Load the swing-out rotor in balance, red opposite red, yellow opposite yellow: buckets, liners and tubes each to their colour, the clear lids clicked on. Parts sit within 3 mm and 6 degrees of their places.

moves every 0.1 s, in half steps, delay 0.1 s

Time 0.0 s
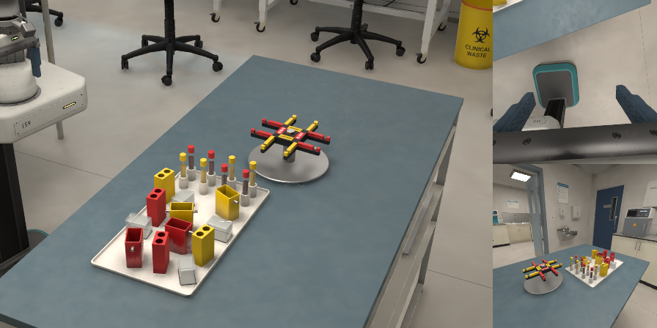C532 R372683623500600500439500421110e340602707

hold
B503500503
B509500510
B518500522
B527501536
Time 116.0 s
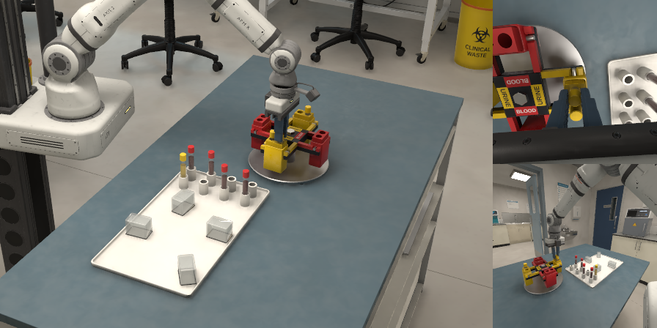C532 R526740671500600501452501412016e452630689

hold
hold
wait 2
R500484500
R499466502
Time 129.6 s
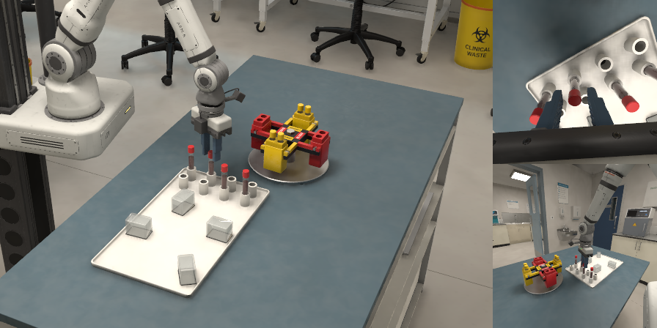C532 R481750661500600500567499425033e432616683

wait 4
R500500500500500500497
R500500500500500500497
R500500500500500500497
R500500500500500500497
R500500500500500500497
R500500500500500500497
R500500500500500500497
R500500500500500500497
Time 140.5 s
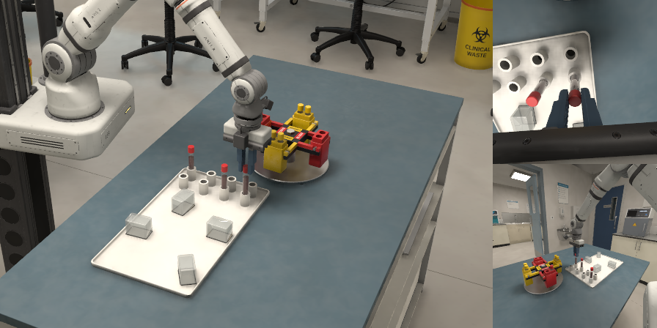C532 R504745639500600500588500453016e443627673

R527402524
R551414546
R571432562
R579446568
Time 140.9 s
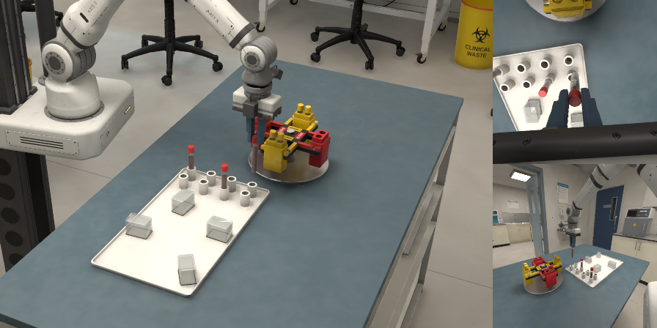C532 R511726645500600500588500453016e438621679

R583458572
R585466573
R585474576
R587478577
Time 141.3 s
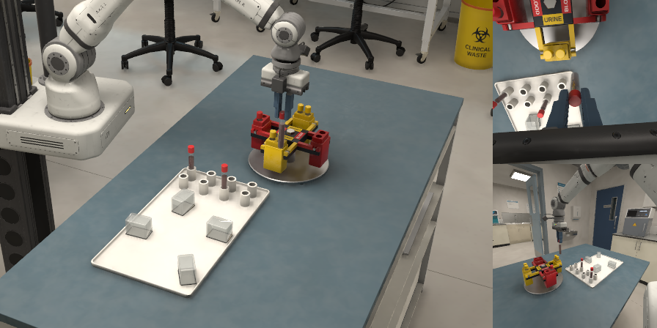C532 R528717660500600500588500453016e445624685

R588484579
R587492577
R582502571
R572508563
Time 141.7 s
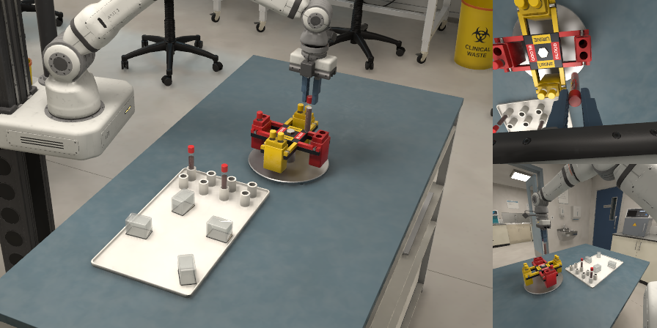C532 R546714676500600500588500453016e456633692

R549514544
R527516524
R509512508
R502508501
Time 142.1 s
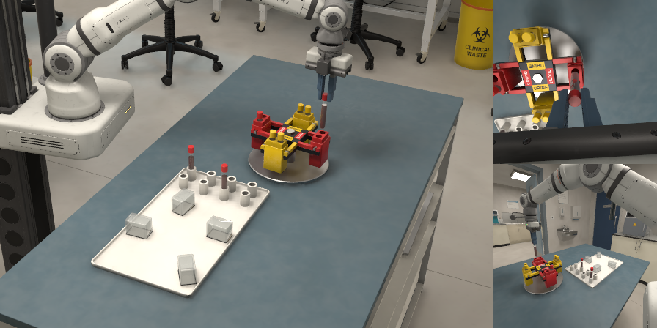C532 R555717684500600500588500453016e464643696

hold
hold
hold
hold
R500506500
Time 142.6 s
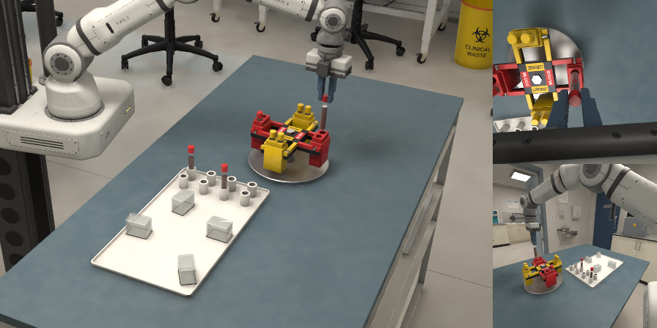C532 R555718684500600500588500453016e465643696

R500512500
R499518502
R499520502
R500536500
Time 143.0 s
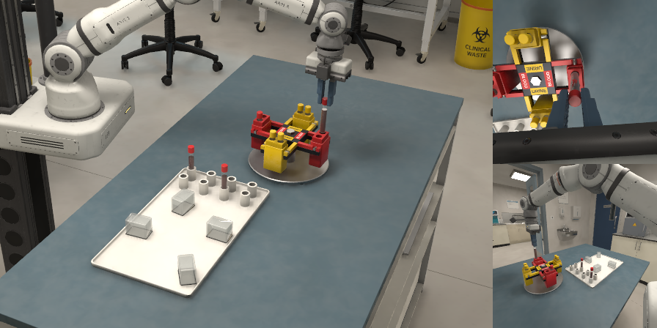C532 R555721684500600500588500453016e465644696

R500556500
R498572499
R498572499
R498558499
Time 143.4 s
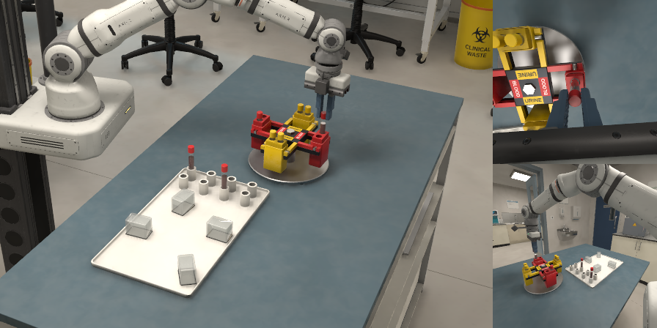C532 R555731684500600500588500453016e467647695

R500538500
R500520500
hold
R500500500
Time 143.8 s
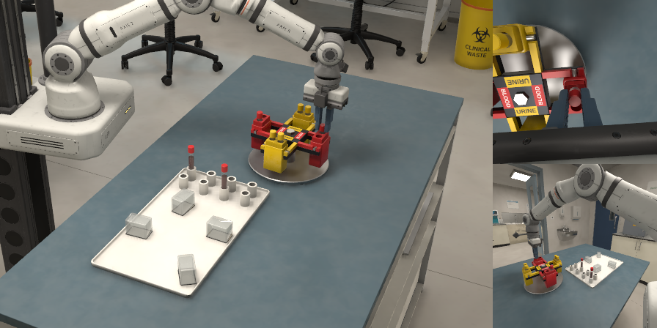C532 R555740684500600500588500453016e469650695

hold
hold
R500500500500500500511
hold
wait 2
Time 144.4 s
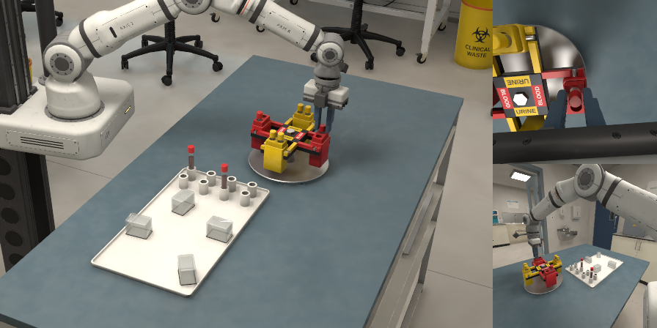C532 R556740684500600500588500453026e469650695

hold
hold
hold
hold
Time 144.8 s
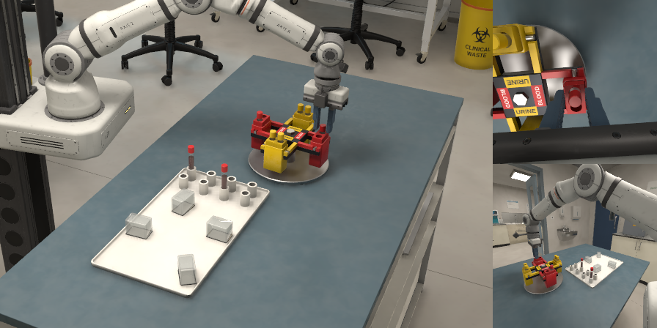C532 R556740684500600500588500453027e469650695

hold
hold
hold
hold
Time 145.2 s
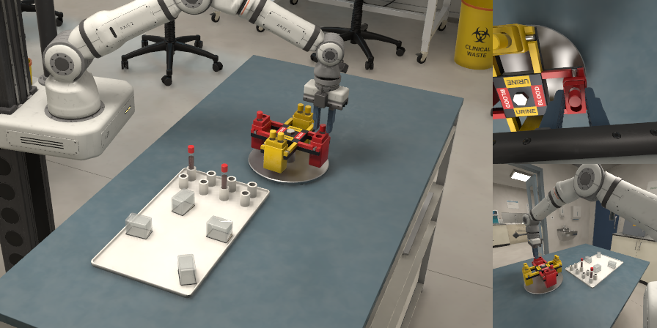C532 R556740684500600500588500453027e469650695

R500480500
R496460499
R480438489
R458430476500500500506
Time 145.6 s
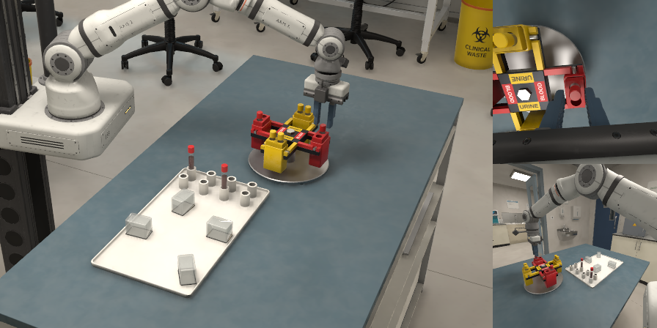C532 R555735684500600500588500453027e468648695

R433442459
R412468447
R399490440
R398502439
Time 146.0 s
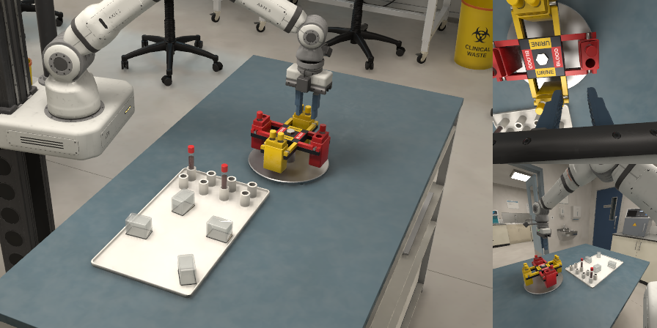C532 R543726676501600500588499453033e457635692

R399510440
R399516440
R399520440
R401524441
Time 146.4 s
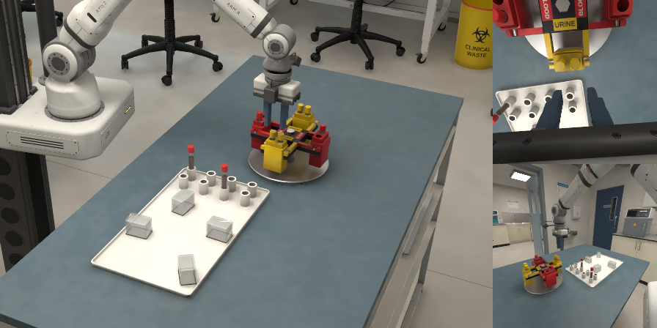C532 R522728664501600500588499453033e444624687

R403530442
R405536442
R413540448
R425540456
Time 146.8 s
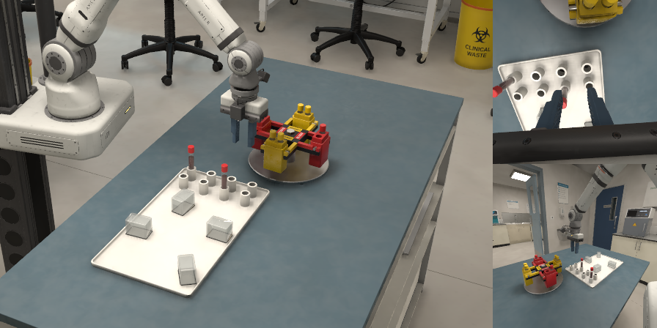C532 R499735650501600500588499453033e435618682

R450534470
R474526484
R491516495
R498508499
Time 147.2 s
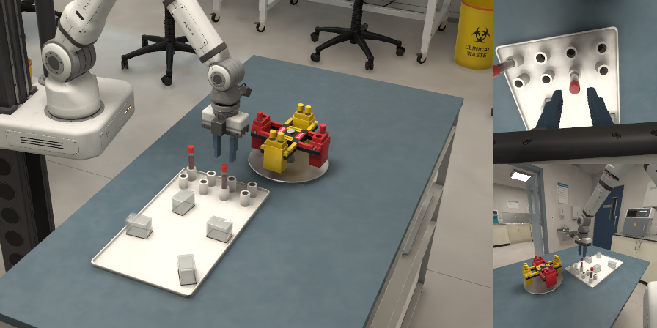C532 R490742645500600500588500453033e432618678

hold
hold
R500500500
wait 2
R500506500
R500514500
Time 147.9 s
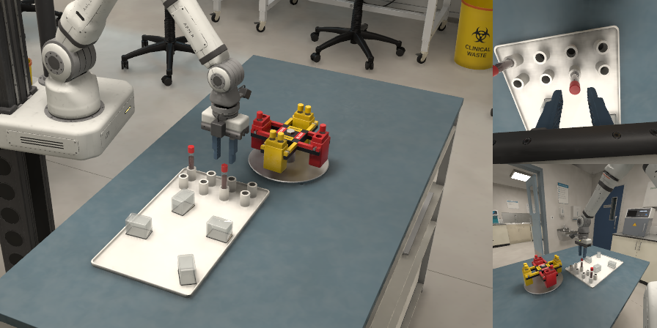C532 R490742645500600500588500453033e433618677

R500528500
R500536500
R499530502
R499520502
